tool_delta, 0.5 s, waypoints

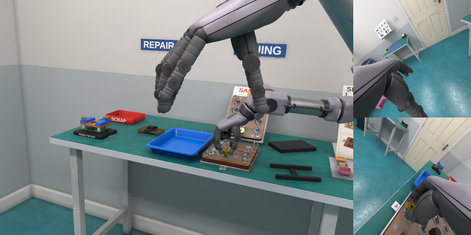R 182 360 962, 0 100 0, -97 0 23, 18, tips 15 29 124, 22 61 126, 5 62 125, -12 42 56, -28 40 51. L 49 73 364, 0 100 0, 100 0 -7, 96, tips 15 12 123, 26 -105 124, 5 -106 125, -16 -106 122, -40 -102 103. Base. Camera 421, 1 25 97, 100 -4 0

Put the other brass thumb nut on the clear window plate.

R499502501500501565484t505535485i498480492m500485493r500501500l500500500 B500500500
